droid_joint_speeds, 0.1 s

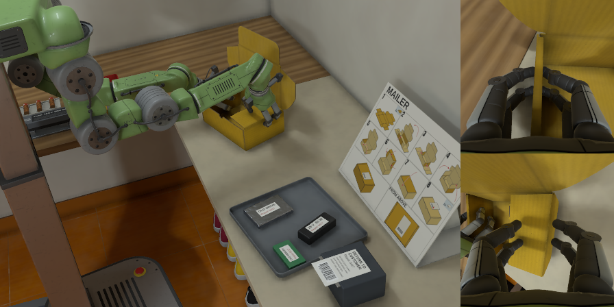R joints -3 3 74 22 55 -100 110, 621 -62 100, 23 43 -88, 30 -89 -36, 49, tips 19 -33 146, 18 33 147, -18 33 147, -18 -34 147. L joints -12 -32 70 54 -8 -59 139, 598 163 36, 71 16 -68, 22 -98 0, 3, tips 19 11 143, 18 -8 143, -18 -9 143, -18 10 143. Torso joints 700. Base. Camera -62 -1528 1134, 29 75 -59, 90 -42 -10

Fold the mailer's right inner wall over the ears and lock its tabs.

[-0.19, -0.45, -0.07, 0.47, -0.67, 0.77, -0.23, 0.61, 0.000, 0.010, 0.000, 0.000, 0.000, 0.000, 0.000, -0.010, -0.003, 0.000, 0.016, -0.001, 0.00, 0.00, 0.00, 0.00, 0.00, 0.00, 0.00, 1.00, 0.000, 0.000, 0.000, 0.000, 0.000, 0.000, 0.000, 0.000, 0.000, 0.000, 0.000, 0.000, 0.000, 0.000, 0.000, 0.00]
